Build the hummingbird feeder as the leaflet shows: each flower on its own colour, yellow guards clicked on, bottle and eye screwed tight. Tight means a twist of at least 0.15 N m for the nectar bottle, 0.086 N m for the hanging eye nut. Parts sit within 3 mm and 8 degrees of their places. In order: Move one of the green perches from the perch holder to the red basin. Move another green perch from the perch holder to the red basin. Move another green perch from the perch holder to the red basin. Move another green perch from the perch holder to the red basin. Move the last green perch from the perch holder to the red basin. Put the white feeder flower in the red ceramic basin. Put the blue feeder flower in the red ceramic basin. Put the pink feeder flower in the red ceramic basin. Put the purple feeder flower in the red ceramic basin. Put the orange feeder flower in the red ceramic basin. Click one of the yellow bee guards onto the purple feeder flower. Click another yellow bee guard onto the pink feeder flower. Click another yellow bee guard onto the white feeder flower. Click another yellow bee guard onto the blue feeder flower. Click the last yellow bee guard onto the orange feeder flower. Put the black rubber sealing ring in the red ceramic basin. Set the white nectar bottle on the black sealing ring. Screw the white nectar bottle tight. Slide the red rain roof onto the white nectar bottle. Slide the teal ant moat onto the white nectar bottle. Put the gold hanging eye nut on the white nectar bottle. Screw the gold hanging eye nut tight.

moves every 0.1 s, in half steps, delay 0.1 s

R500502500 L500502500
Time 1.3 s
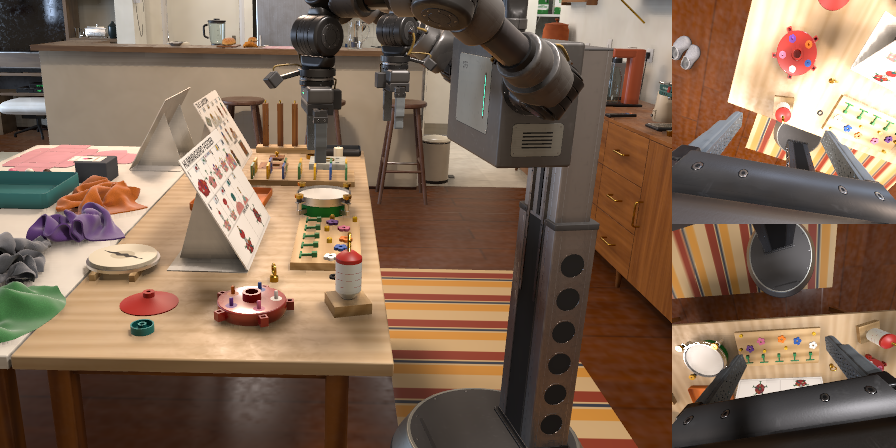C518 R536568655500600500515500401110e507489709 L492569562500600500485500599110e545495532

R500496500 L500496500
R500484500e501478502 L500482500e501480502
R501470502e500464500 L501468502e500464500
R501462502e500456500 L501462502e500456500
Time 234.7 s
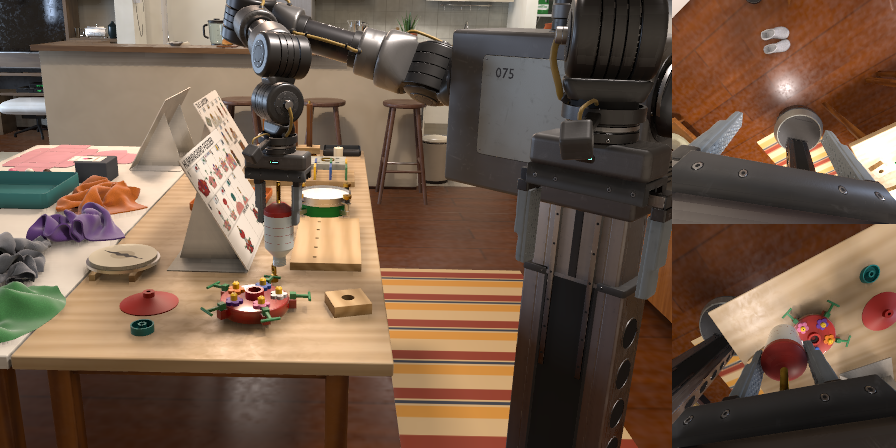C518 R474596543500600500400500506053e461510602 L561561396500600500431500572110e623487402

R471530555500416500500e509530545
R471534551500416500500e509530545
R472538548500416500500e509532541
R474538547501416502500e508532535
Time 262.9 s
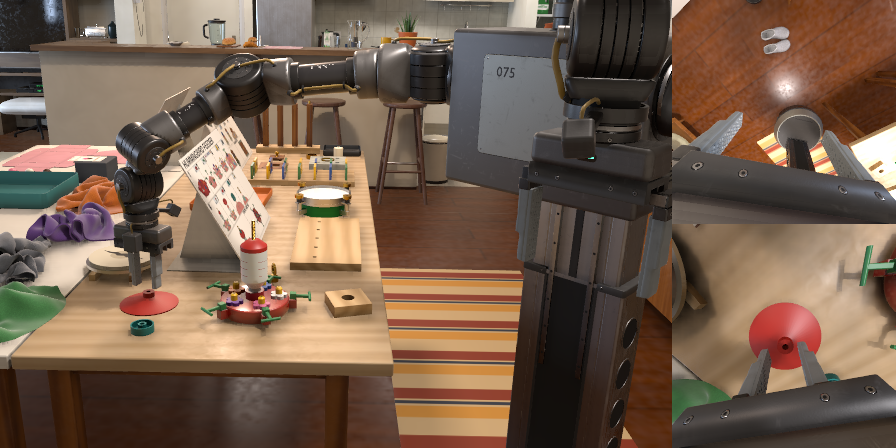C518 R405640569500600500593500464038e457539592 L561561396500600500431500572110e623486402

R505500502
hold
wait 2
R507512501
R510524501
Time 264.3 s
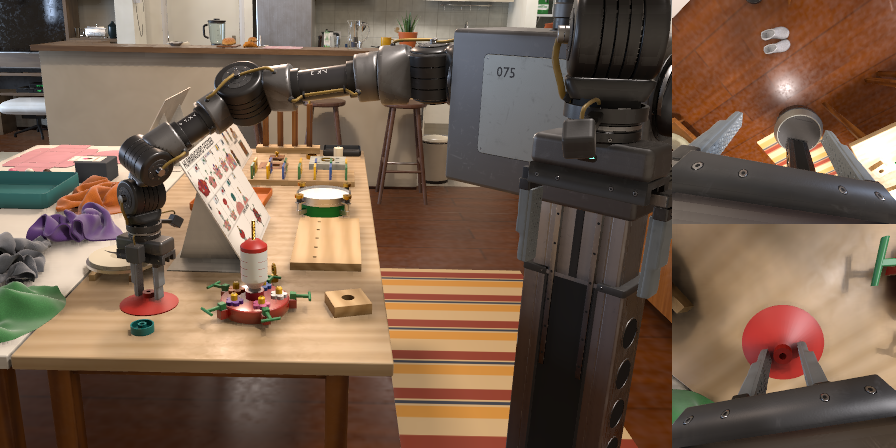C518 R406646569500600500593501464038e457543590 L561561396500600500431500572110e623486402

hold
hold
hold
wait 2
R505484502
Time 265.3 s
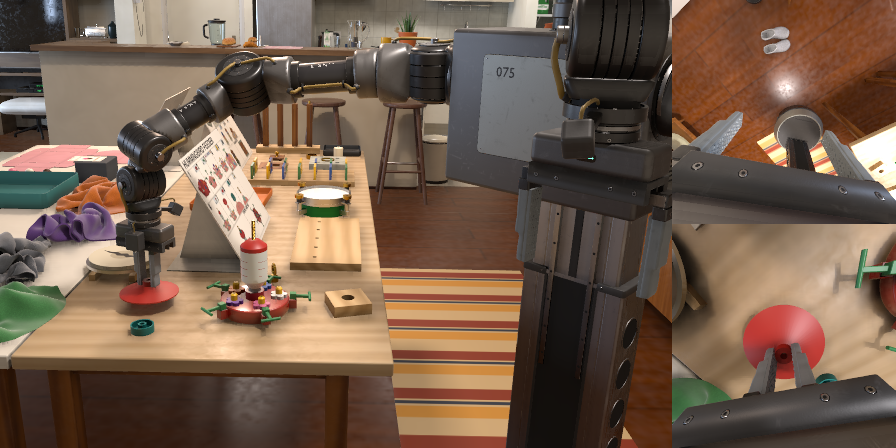C518 R406637569499600500594501465022e457538593 L561561396500600500431500572110e623486402

R518384499500490500500
R527376499500490500500
R540378498501490497500
R560386496501488497500e515442531
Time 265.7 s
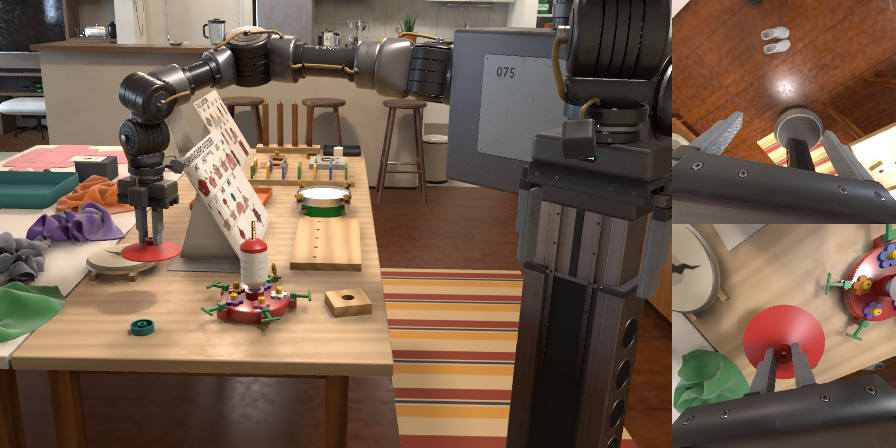C518 R411610569499600500596501472022e460523605 L561561396500600500431500572110e623486402

R578400493502488499500e520440535
R601428492500490500500e521454537
R611458490501490497500
R605484491501492497500
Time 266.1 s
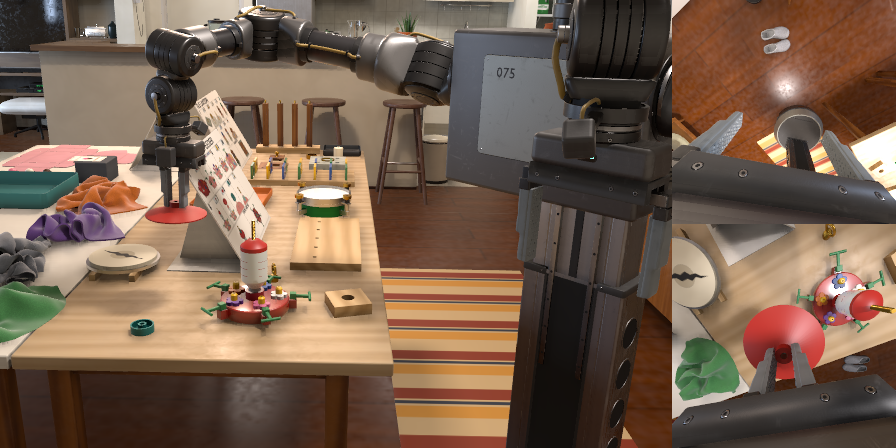C518 R429594566498600500598502480022e465515617 L561561396500600500431500572110e623487402

R588496494501494497500
R564502496
R545504495498498497500
R526504497
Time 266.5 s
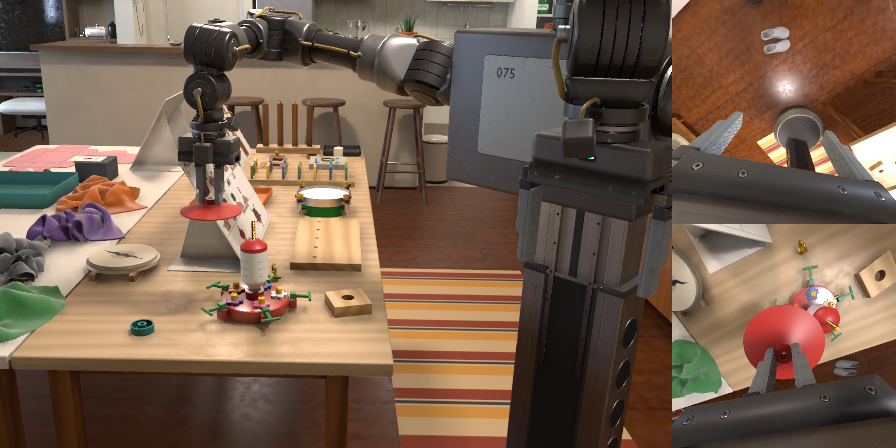C518 R442594565499600500599501483022e467516621 L561561396500600500431500572110e623487402

R512504500e495490487
R504504503
hold
hold
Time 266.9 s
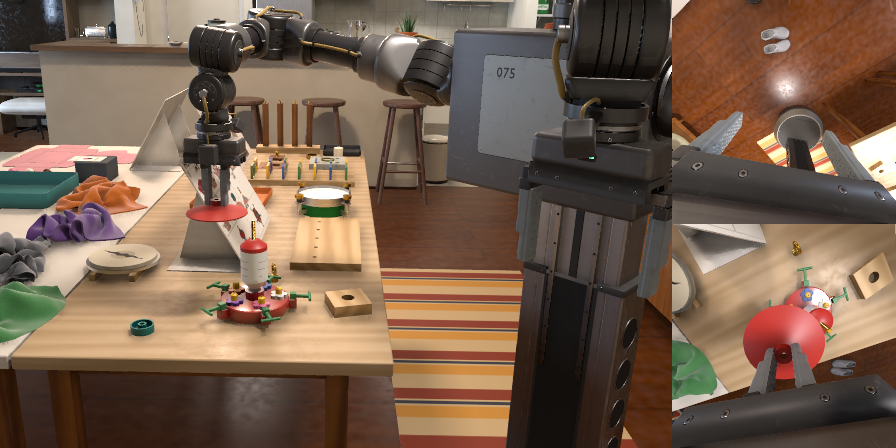C518 R444594565500600500599500483022e467516622 L561561396500600500431500572110e623487402

hold
R513502499
R529502498
R544502496
R553500496
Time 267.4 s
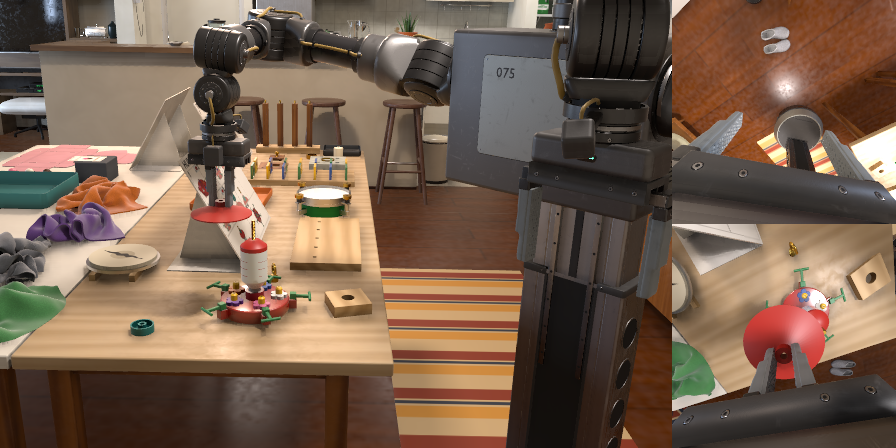C518 R448595564500600500599500483022e468516622 L561561396500600500431500572110e623487402

R560502496
R562504495
R553512496
R539520496
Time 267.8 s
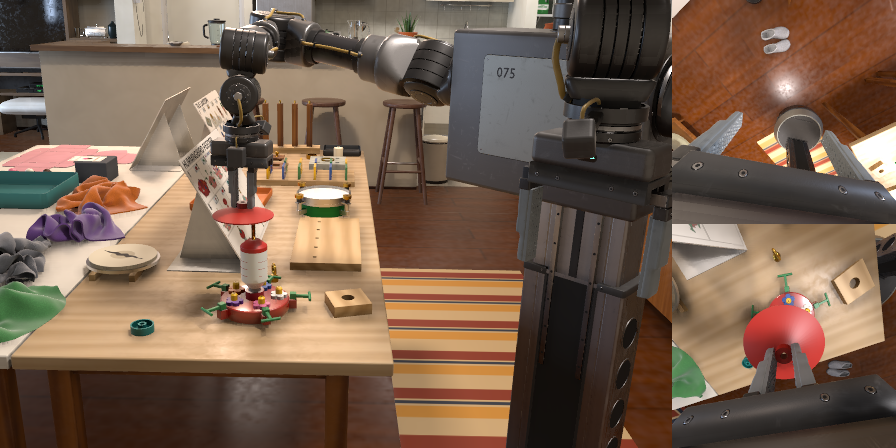C518 R459596563499600500599501483022e468517623 L561561396500600500431500572110e623487402

R522524499
R508522502
R504516503500500500500
R501512502
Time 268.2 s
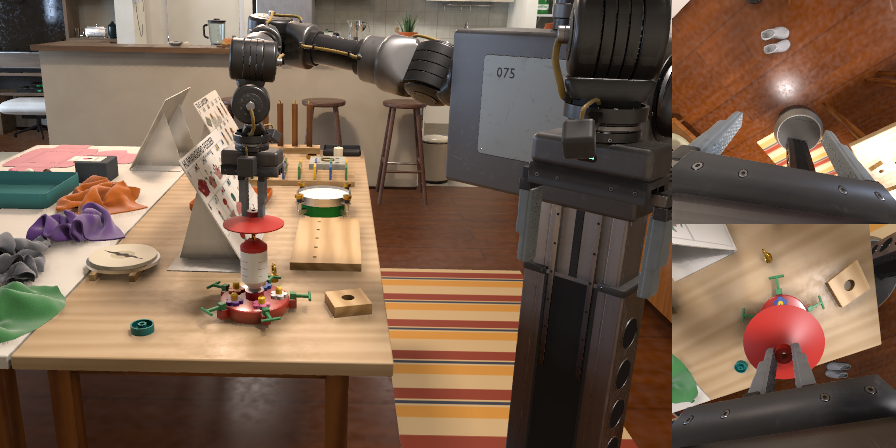C518 R462600563500600500599500483022e468518623 L561561396500600500431500572110e623487402

R501510502
R502510503
R504506503
hold
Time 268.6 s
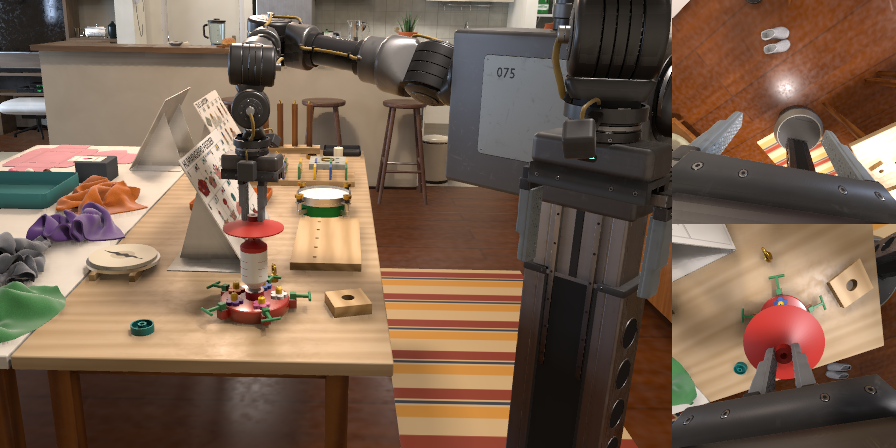C518 R462602563500600500599500483022e467519623 L561561396500600500431500572110e623487402

hold
hold
hold
R500502500
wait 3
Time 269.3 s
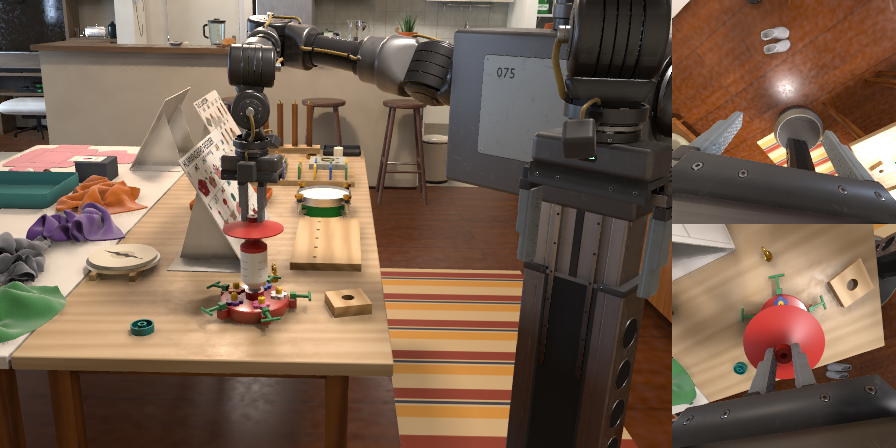C518 R461602563500600500599500483022e467519622 L561561396500600500431500572110e623487402

R504508503
R502518503
R501524502e491496480
R501524502
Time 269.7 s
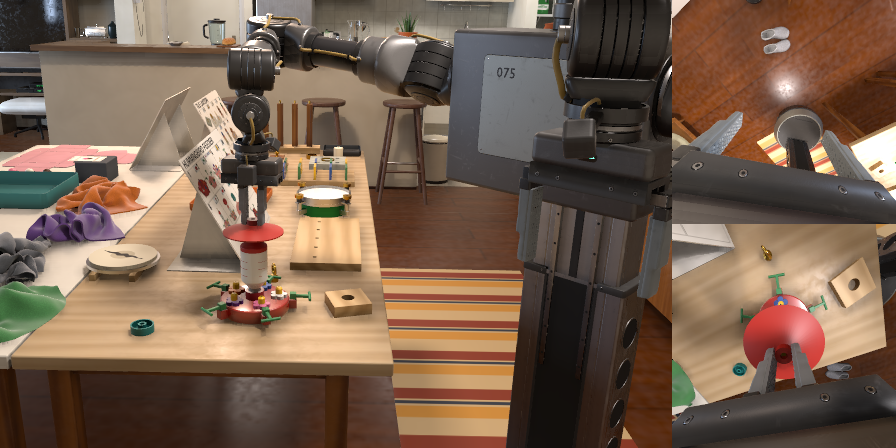C518 R462604563500600500599500483022e467519622 L561561396500600500431500572110e623487402

R503522501
R504522503
R504522503
R501520502500500500515
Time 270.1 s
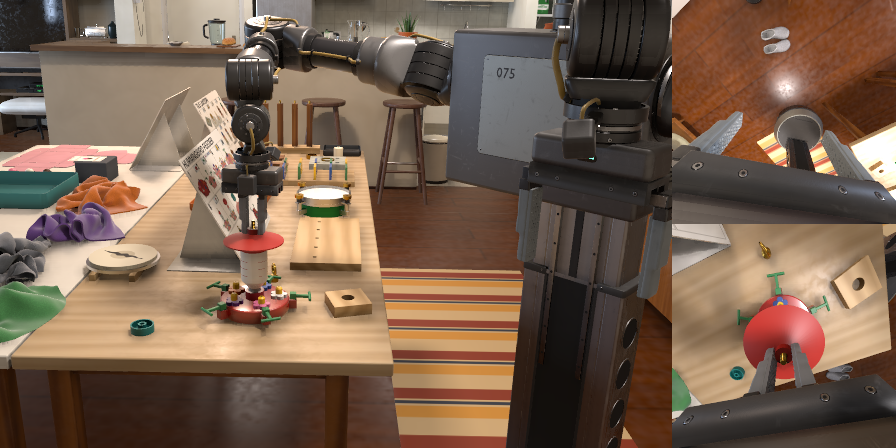C518 R462609563500600500599500483022e466520621 L561561396500600500431500572110e623487402

R501512502500500500510
hold
hold
R504498503
R504486503
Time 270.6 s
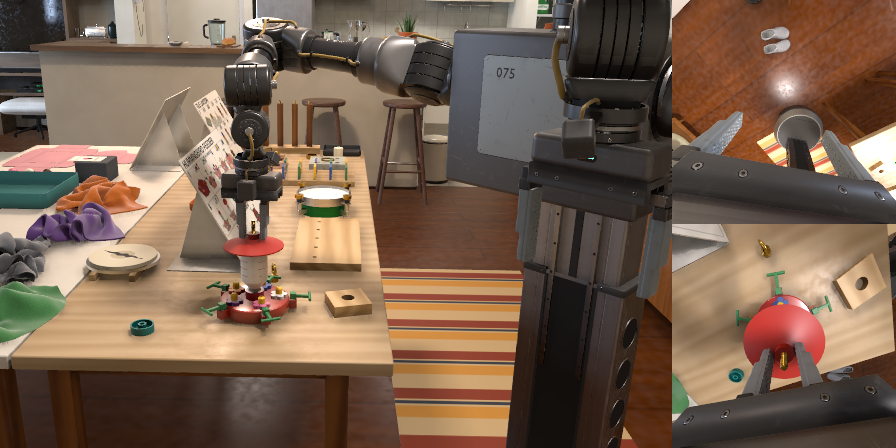C518 R461610563500600500599500483032e466521621 L561561396500600500431500572110e623487402

R503472501
R501458502
R497452499500500500526
R475452489
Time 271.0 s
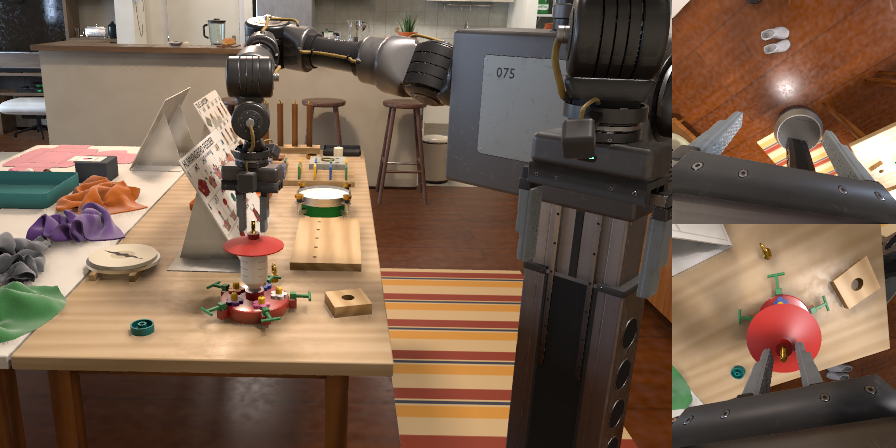C518 R461604563500600500599500483032e467519622 L561561396500600500431500572110e623487402

R447462475500498500500
R418482461500494500500e475464431
R399502451500492500500e469470412
R394528450501492502500
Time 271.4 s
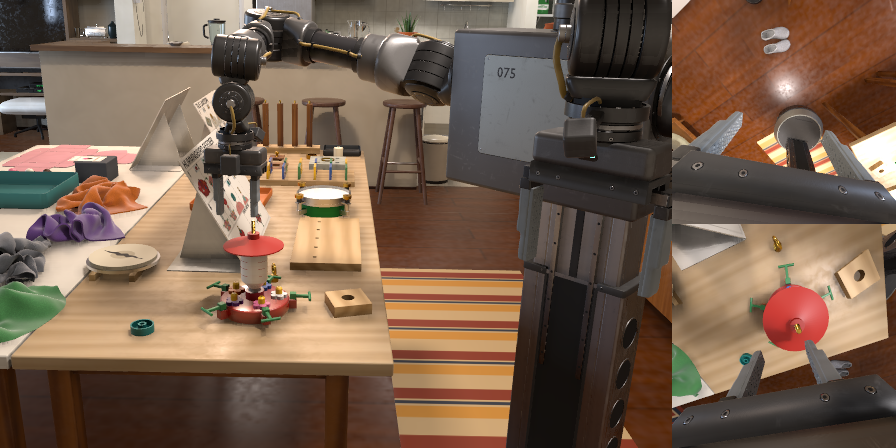C518 R452598558500600500599500485058e465515617 L561561396500600500431500572110e623487402

R400552453501492502500
R410574459501492502500
R417586462499492503500
R426594466499494503500e476564404
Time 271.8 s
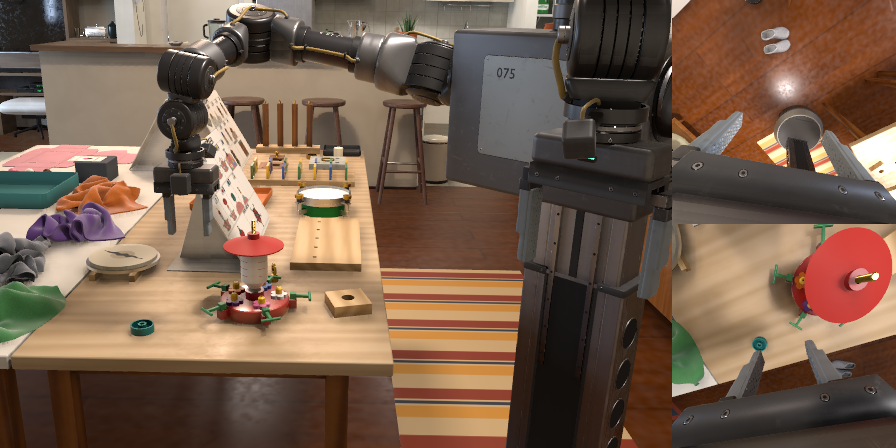C518 R429609547501600501600499491058e458517595 L561561396500600500431500572110e623487402

R430600468499492503500
R439602472499492503500
R448598477499494503500
R463588484499496503500
